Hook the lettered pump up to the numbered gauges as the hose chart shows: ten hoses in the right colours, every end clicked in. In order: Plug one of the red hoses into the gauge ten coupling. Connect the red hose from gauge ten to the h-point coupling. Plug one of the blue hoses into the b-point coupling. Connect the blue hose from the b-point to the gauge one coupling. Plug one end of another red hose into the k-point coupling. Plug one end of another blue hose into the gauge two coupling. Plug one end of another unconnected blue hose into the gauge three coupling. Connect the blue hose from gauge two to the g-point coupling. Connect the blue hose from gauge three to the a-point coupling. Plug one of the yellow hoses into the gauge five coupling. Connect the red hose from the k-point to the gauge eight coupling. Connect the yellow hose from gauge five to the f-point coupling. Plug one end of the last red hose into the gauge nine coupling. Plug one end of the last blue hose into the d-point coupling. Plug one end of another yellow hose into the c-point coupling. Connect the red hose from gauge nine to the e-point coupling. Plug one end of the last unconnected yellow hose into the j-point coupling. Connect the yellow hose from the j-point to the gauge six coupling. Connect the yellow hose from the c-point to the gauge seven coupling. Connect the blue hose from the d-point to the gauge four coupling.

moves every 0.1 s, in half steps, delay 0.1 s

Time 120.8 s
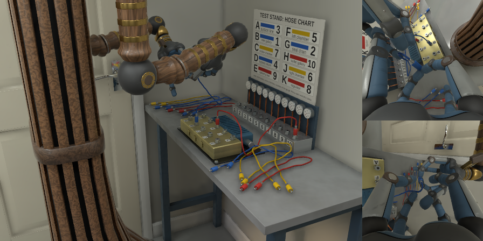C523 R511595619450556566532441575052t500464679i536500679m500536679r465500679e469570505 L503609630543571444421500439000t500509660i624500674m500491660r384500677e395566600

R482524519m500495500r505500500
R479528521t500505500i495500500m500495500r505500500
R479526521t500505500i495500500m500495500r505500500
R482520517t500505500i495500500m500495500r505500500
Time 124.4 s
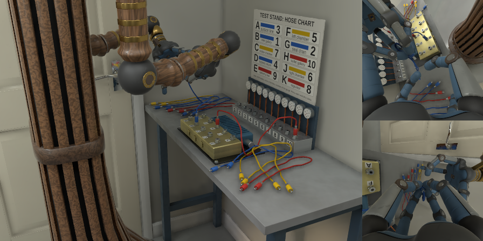C523 R506603626450556566532442575009t500486679i514500679m501514679r486503679e469570505 L496609640543570444421500439019t500519663i648500655m500481663r354500658e396566601

L472472534
L481482523
L489488512
L494492503
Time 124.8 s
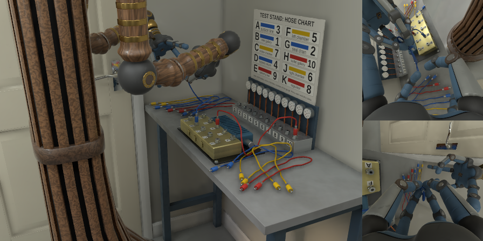C523 R506603626450556566532442575009t500486679i514500679m501514679r486503679e469570505 L491604647543570444421500439019t500519663i646500657m500481663r354500658e399567603

L496496499
hold
hold
R504498499496508501500 L496506501501494504500
R510496503492516501500 L495516505503486510500
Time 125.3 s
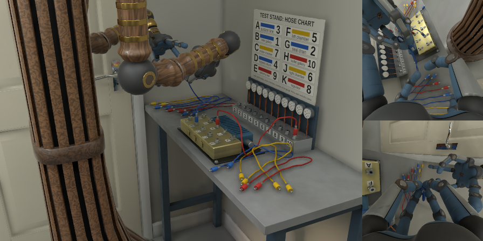C523 R506603626450556566532442575009t500486679i514500679m501514679r486503679e469570505 L490603647543571444421500439019t500519663i646500657m500481663r354500658e400567603

R515496506490522503500 L491524509504478514500
R517494508488526504500 L489528512504474516500
R521494509486530504500 L490532513506472517500
R522494511484532502500e489500506 L490534515507470519500
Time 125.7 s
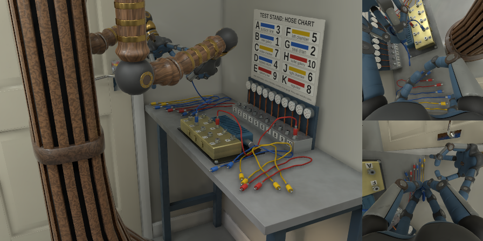C523 R510602628459560568545448573009t500486679i514500679m501514679r486503679e467570505 L489609650544576452431494428019t500519663i646500657m500481663r354500658e397566600

R522494511484532502500e491500507 L490534515507470519500
R524494511484532504500t500525483i464500473m499464473r534497474 L490534515507470519500
R520494511484530504500t500528481i461500470m499460469r538497470 L490534513505470520500
R521494509484530502500t500531478i458500465m499457464r541497466 L490532513505470520500
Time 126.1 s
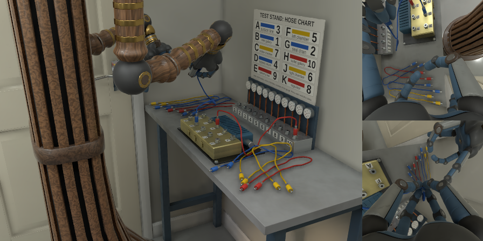C523 R516602631473568568564459565009t500486679i514500679m501514679r486503679e466570506 L487617654541584465450488414019t500519663i646500657m500481663r354500658e394565597

R524496511484532502500 L490532513507470519500
R524498513484532504500m499457465 L490534515507470519500
R524498513484532504500i458500466 L490534515507472519500
R526498515486532502500 L490534515507472519500
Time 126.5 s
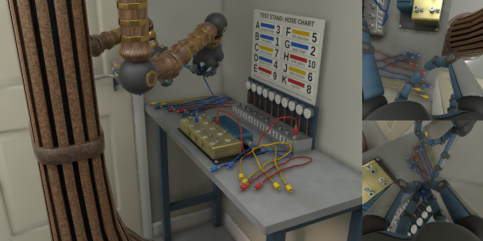C523 R522601634487576564579469553008t500486679i513500679m501513679r486503679e471570507 L485625659535591477474485405019t500519663i646500657m500481663r354500658e393565595

R526502515486530502500 L492534513507470519500
R528504516484530504500 L492534513507470519500
R530504516484532504500 L492534515507472519500
R531506518484530504500 L492534515507472519500
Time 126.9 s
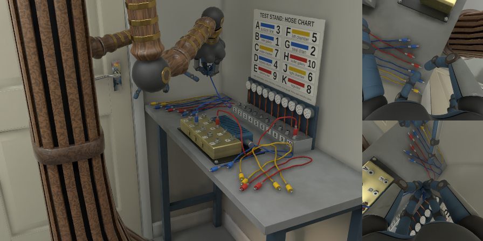C523 R529602638499583556591477536008t500486679i513500679m501513679r486503679e481570510 L482634663525596487498487401019t500519663i646500657m500481663r354500658e395565595

R533508520484530504500 L492534515507470519500
R535510520484532502500 L490532515507470519500
R537512519484530502500 L490532515505472520500
R539512523484530504500 L492530513504474518500
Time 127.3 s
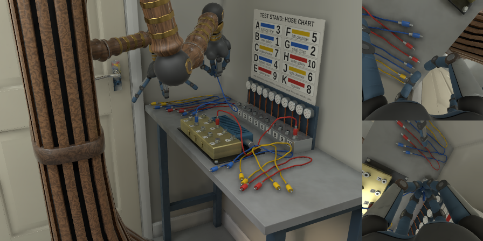C523 R537605642509590544597483515008t500486679i513500679m501513679r486503679e496567516 L480642667512599496523493403019t500519663i646500657m500481663r354500657e399566596

R541514523484532504500 L493524511506478513500
R542516525484530504500 L495518507503484510500
R542518525484530504500 L498514502503492506500
R544518524486530504500 L498508498
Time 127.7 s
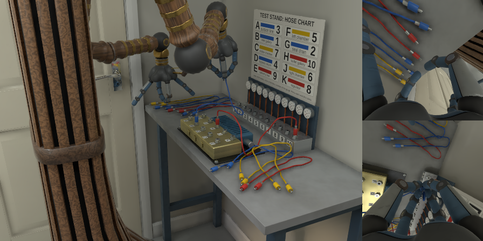C523 R547609647515595529599487493008t500486679i513500679m501513679r486503679e510560527 L479648671501600499539499408019t500519663i646500657m500481663r354500657e404568598

R542518525486530502500e547454564 L497504496
R544520524484530502500 L497500496500500500500
R544536524486528504500
R541552523490522503500
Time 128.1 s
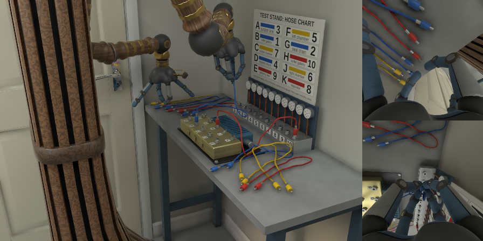C523 R557614653517598513595487471008t500486679i513500679m501513679r486503679e520550542 L478649671500600500540500409019t500519663i646500657m500481663r354500657e404568598

R530560512496512501500
R517562504500504500500
R508554497
R501536496
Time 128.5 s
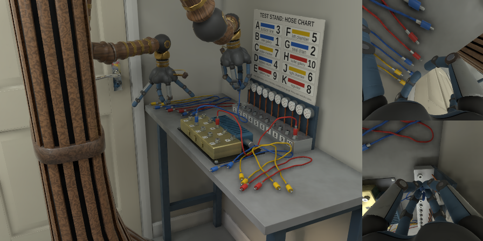C523 R564628656516599505591487461008t500486679i513500679m501513679r486503679e523543553 L478649671500600500540500409019t500519663i646500657m500481663r354500657e404568598

R497520496
R498510498t500528480i461500469m499460468r538497469
Rt500523485i467500477m499467476r531497477
Rt500522486i468500478m499468477r530497478
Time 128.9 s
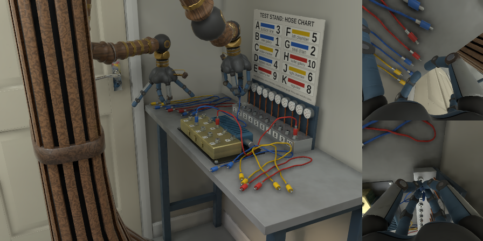C523 R564634656516598506591487461008t500486679i513500679m501513679r486503679e522543555 L478649671500600500540500409019t500519663i646500657m500481663r354500657e404568598

hold
hold
hold
R499506496 L508520501500498500500
R501514496 L517542504500496500500
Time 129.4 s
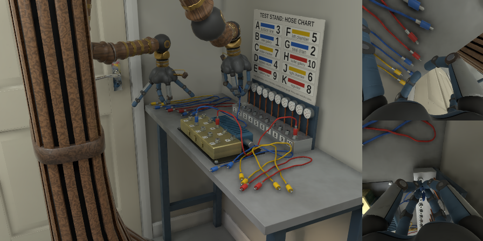C523 R564634656516598506591487462008t500486679i514500679m501513679r486503679e522543554 L479650671500600500541500409019t500519663i646500657m500481663r354500657e404568598

R501514496498500502500 L515542504500496500500
R500510498 L506534501
R499508496 L500530498
R497508494 L499524496
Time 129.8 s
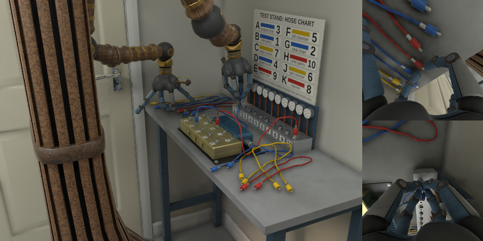C523 R565637657515599505592488462008t500486679i514500679m501514679r486503679e522542556 L481660672500600499543500410019t500519663i646500657m500481663r354500657e408568601

Rt500525483i464500473m499464473r534497474 L500512498
Rt500528481i461500470m499460469r538497471
Rt500531478i458500465m499457465r541497466
Lm501498502
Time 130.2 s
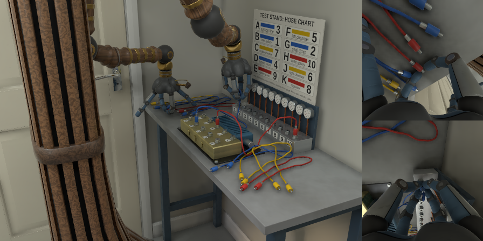C523 R565638656516599506592488462008t500486679i514500679m501513679r486503679e521541557 L481662672500600500543500410017t500519663i646500657m499483661r354500657e408568601

Lt500498500m501500502
R499506496i458500466 Lt500495500m501503501
R499510496
R499510494 Lt500495500m501504501
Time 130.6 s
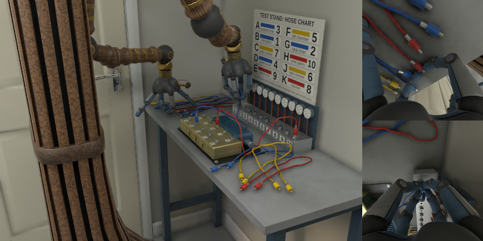C523 R565638657515599506592488462008t500486679i513500679m501513679r486503678e521541557 L481662672500600500543500410011t500516662i646500657m499485662r354500657e408569601

R499512494 Lt500496500m501504501
R499514494 Lt500498499i499500501m500503498r501500501
R499516494 Lt500493493i494500505m500512489r506500505
Lt500487487i493500506m500521480r507500506
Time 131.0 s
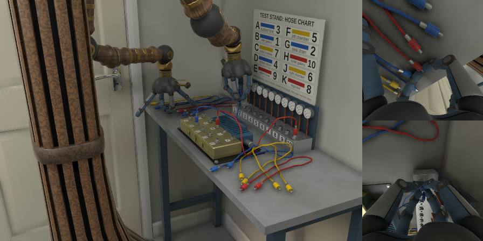C523 R565639657515599506592488462008t500486679i513500679m501513679r486503678e521541557 L481662672500600500543500410004t500512662i646500658m500488662r354500658e408569601

Lt500485486i492500506m500522479r508500506
Lt500487490i492500506m500518485r508500506
Lt500490493i492500506m500514490r508500506
Li492500506r508500505
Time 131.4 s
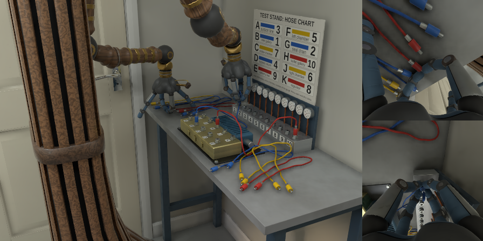C523 R565640657515599506592488462008t500486679i513500679m501513679r486503678e521541558 L481662672500600500543500410000t500510660i639500663m500491658r364500665e408569601

R499504494 Li492500506r508500505
R499502494 Lt500490493i492500505m501516487r508500505
R499498494 Li492500505r508500505
R499494494 Lt500489492i492500505m501517486r508500504
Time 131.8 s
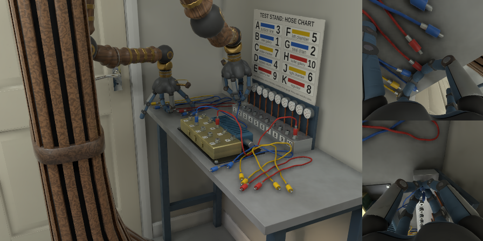C523 R565640657515599506592488462008t500486679i513500679m501513679r486503678e521541557 L482662672501600500543500409000t500509660i636500666m500491659r373500672e408569601

Lt500488491i492500505m500518485
Li492500505m500519484
R497494496 Lt500487490i492500505m500520483
Lt500487489i492500505m500521482
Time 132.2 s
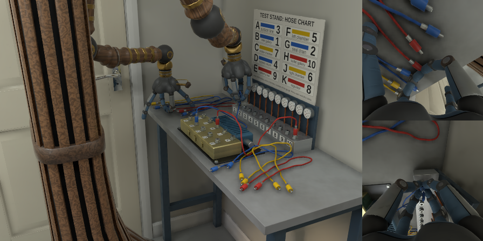C523 R565640656515599506592488462008t500486679i513500679m501513679r486503678e521541557 L482662672501600500543500409000t500508660i634500667m500491660r380500675e407568600

Rr540497467 Lt500486489i492500505m500522481
Rt500522484i468500474m499467474r531497475 L495496495t500486488i492500505m500522480r501500501
R499496496t500501495i493500491m499493491r506497491 L495488495t500485487m500523479r502500501
R499498496t500483499i517500499m499517499r483497499 L497476494i492500505m500524478
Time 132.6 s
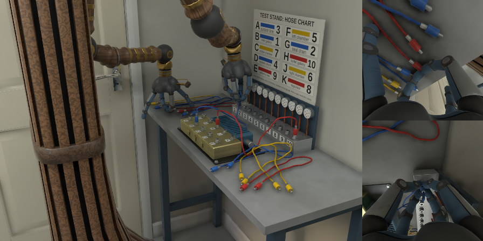C523 R565640656515599506592488462009t500485679i514499678m501513679r486503678e521541557 L481661672501600500543500410000t500508661i631500669m500491661r381500675e407568600

R497496496t500480501i523501501m499524501r478497501 L501462494t500486488i492500505m500521481r504500502
R497484496t500479502i525501503m499527503r476498503 L504446487500504498500t500490492i491500505m500517487r506500503
R503472496t500491501i513501502m501524503r481499503 L508432481499508494500t500492494i491500504m500514490
R504454497t500498500i504500501m503520502r487499502 L511438474497516490500t500490492i492500504m500516487r502500501
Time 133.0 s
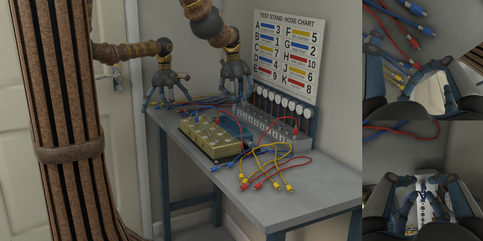C523 R563638656516599505591487461047t500464679i536500678m496530677r465500678e521542556 L482651670502600500541499409000t500508661i621500675m500491661r386500678e406568599

R502438498i499500500m505516502r495500501e516500486 L514454470496526484500t500487489m500519483r499500500
R495424493m506511501r504500500e517504480 L514466470496530482500t500485487i498500501m501522480r498500499
R486412488500496500500m506506501r507501500e511510474 L514470470495530480500t500484486m501524477
R474414471504490499500i499500500m504501501 L512474470495528480500t500483485m501525476
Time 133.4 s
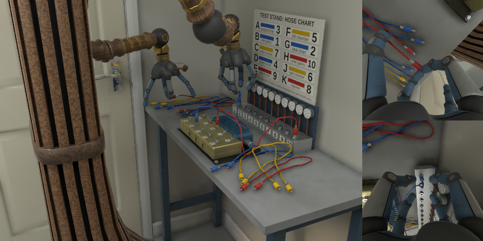C523 R563624655516598507591488461063t500464679i537500679m501546679r459500679e523544551 L485641664513599496522493403000t500508661i615500677m499491661r386500678e400567596

R464424454506482499500m499491500 L510474472496528482500
R458434439508478499500m498489500 L508474471496528482500
R454440427512474496500 L512472470495528480500
R451444422514472496500m499495500 L512474470493528481500
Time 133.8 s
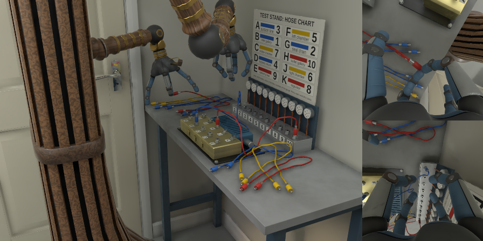C523 R555608645516597516596488474056t500464679i536500679m501539679r464500679e519553537 L488635658525596488499488401000t500508662i615500677m500491661r385500677e395565594

R451442422514472496500 L512474470493530481500
R451444424512472496500 L514474472495530480500
R454444425512472496500 L515474474495528480500
R456450431514470496500 L512474472495528480500
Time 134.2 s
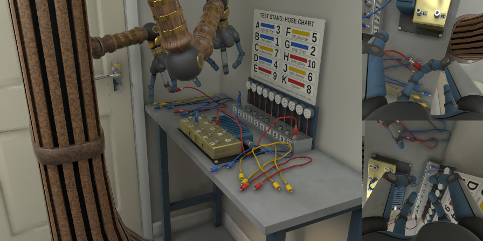C523 R544595629515594530599487494053t500464679i536500679m500536679r464500679e502565518 L492630651535591478474486404000t500508662i615500677m499491661r385500677e393564594

R464458442514470496500 L512472470495530480500
R472468453514468496500 L512472470495530480500
R477474461516468496500 L514474472495530480500
R482478468516470496500 L514474472493530481500
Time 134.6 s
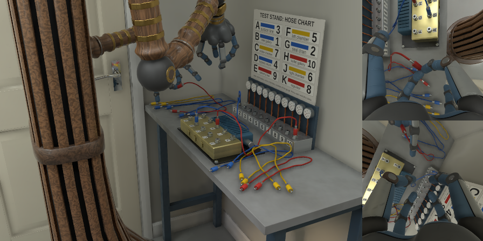C523 R536586618508589544597483516053t500464679i536500679m500536679r464500679e482570509 L495624644541584466451489413000t500508662i615500677m499491661r385500677e391564595

R484480474516470496500 L514474472493530481500
R487484476516468496500 L514474472495530480500
R491488477516468496500 L514474472495528480500
R491488479516470498500 L514472470496526482500
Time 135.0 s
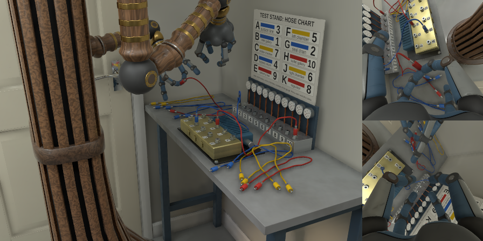C523 R533582613499583556590476536053t500464679i536500679m500536679r464500679e470570507 L498618638544576453431495428000t500508662i615500677m499491661r385500677e393565598

R489488481516470498500 L516470470496524484500
R491488481516468496500 L518468471497518490500t500485486m501523478
R492490483516468496500 L517470474497508496500t500488490i497500501m501519484r503500501
R492490483516468498500 L511478480t500492493i495500502m501514489r505500502
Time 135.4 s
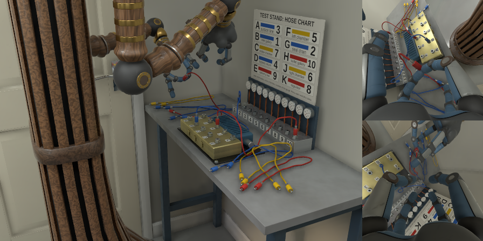C523 R531579610487576564578468554053t500464679i536500679m500536679r464500679e466570506 L502611632543571444421500439000t500508662i615500677m499491661r385500677e395566600

R491488481516468498500 Li498500501m501513489r502500501
R491488481516470496500 Lt500490492i501500500m501516487r499500500
R490488483516470496500 Lm501515488r498500499
R490488485518468498500 Lt500493494m501512490
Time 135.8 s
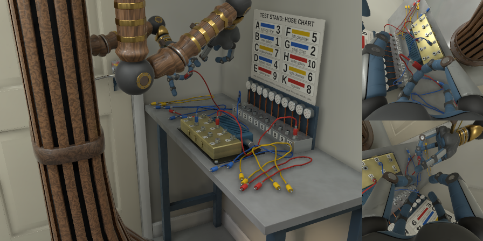C523 R528577607474568568562458566053t500464679i536500679m500536679r464500679e467570505 L503609630543571444421500439000t500508662i613500678m499491662r387500678e396566600

R492488485518468498500 L500498498r499500499
R494490483516468496500 Li501500499
R492492483516468496500 Lr498500499
R481504496514472498500
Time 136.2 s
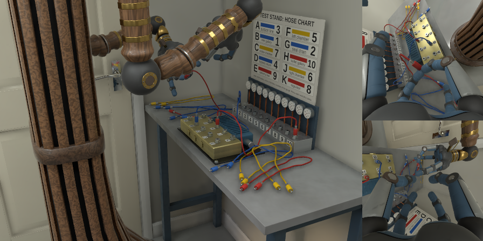C523 R526574604459560568543447573053t500464679i536500679m500536679r464500679e472570505 L504609630543571444421500439000t500508662i614500678m499491662r386500677e396566600

R470526516510478499500
R462544531506486499500
R463552539
R463554541
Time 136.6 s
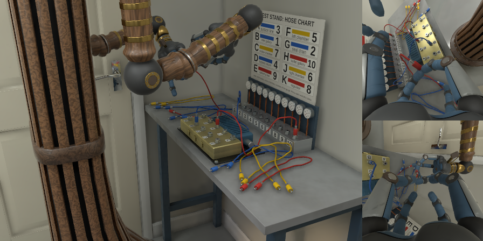C523 R520581608449556566532442575053t500464679i536500679m500536679r464500679e473570505 L504609630543571444421500439000t500509662i615500677m499491662r385500677e396566600

R465554541
R470546534
R477536525
R484522516
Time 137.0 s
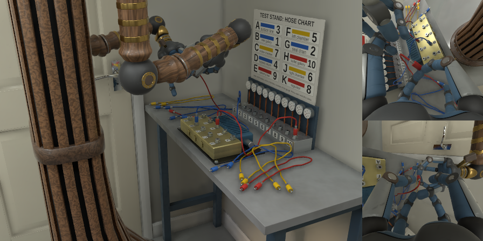C523 R513592617449556565532442575053t500464679i536500679m500536679r464500679e470570505 L503609630543571444421500439000t500509662i615500677m499491662r385500677e396566600

R491510507
R494504501
hold
Rr501499500
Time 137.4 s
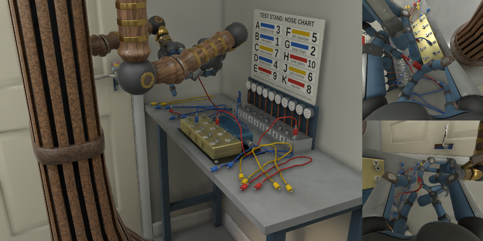C523 R511595619450556566532442575053t500464679i536500679m500536679r464500679e469570505 L503609630543571444421500439000t500509662i615500677m499491662r385500677e396566600

hold
R500500498m500499500
R495508505t500504500i495500500m500494500r506500500
R486522516
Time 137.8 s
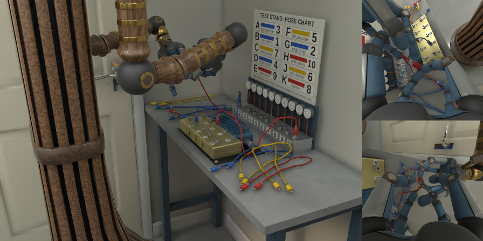C523 R511595619450556566533442574052t500464679i536500679m500536679r465500679e469570505 L503609630543571444421500439000t500509662i615500677m499491662r385500677e396566600

R481530523t500504500i495500500m500494500r505500500
R481528525t500505500i495500500m500494499r505500500
R482522519i495500500m500494499r505500500 Lt500490492i501500500m501515488
R485518512t500505500i495500500m500494500 L499498496t500489490m501517485
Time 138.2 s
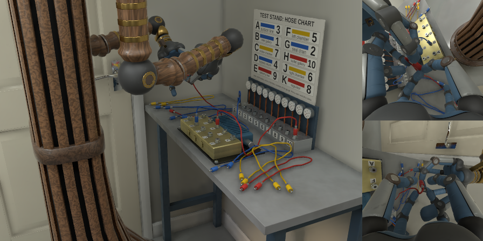C523 R508601625450556566532442575039t500470679i530500679m500528679r472500679e469570506 L503609630543571444421500439000t500509662i615500677m499491662r385500677e396566600

R491510505t500505500i495500500m500495500r505500500 Lt500487489m501520483
Rt500505500i495500500m500495500r504500500 Lt500485487m501522480
Rt500505500i495500500m500495500r504500500 Lt500484485m501524476
Rt500505500i495500500m500495500r504500500 Lt500483484m501526475
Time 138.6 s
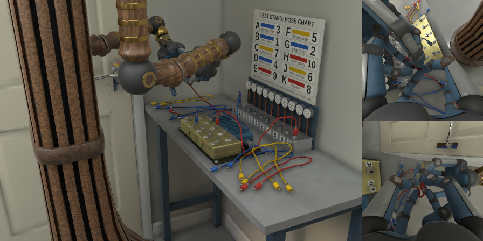C523 R507603626450556566532442575027t500476679i524500679m500522679r477500678e469570506 L503609630543571444421500439000t500508662i616500677m499491662r385500677e395566600

Rt500505500i495500500m500495500r504500500
Rt500505500i494500500m500494500r504500500
Rt500505500i494500500m500494500r504500500
Rt500505500i494500499m500494499r504500500
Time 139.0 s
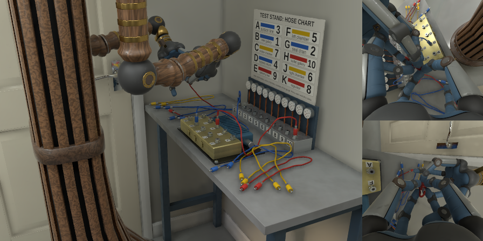C523 R507603626450556566532442575015t500482679i518500679m500517679r480500679e469570506 L503609630543571444421500439000t500508662i616500677m499491662r385500677e395566600

Rt500505500i499500499m500499499r505500500
Rt500500499r506500500
Rt500508496i487500494m500487494r511500495
Rt500519488i470500482m500470481r527500482
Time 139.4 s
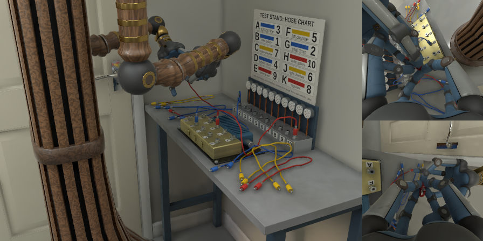C523 R507603626450556566532442575013t500484679i518500680m500516680r482500680e469570506 L503609630543571444421500439000t500508662i616500677m499491662r385500677e395566600

Rt500529481i457500469m500458468r539500469
Rt500529479i456500465m500456464r541502466
Rr538503469 Lt500485486i499500500m501523478
Lt500483484m501526475
